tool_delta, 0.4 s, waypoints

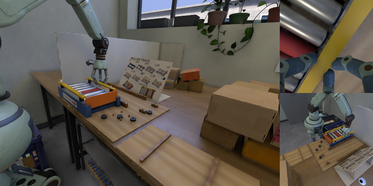R -254 246 843, -5 100 -5, 68 7 73, 19, tips 0 -23 147, 10 10 144, -10 10 144. Base. Camera 1108, 2 34 94, 100 -6 0

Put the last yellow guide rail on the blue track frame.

R501500503500500499485t500511496i496494497m504494497
